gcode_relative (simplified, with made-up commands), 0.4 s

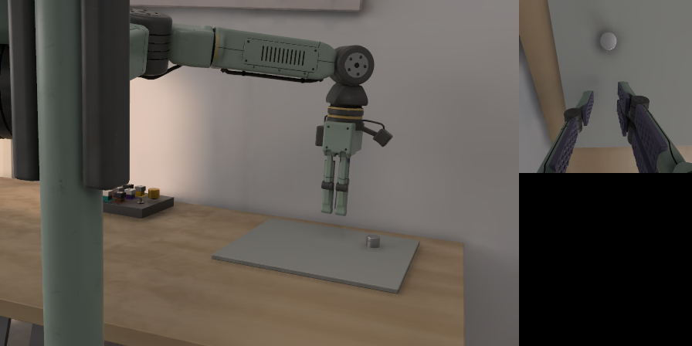R 781 -211 798, 0 0 -100, -100 8 0, 32. Base. Camera -241 -390 1027, 94 30 -18, 32 -95 6

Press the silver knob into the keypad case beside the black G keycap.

G91 G1 X-7.6 Y-56.2 Z-20.9 A0.2 B0.2 C-0.5 S31.9
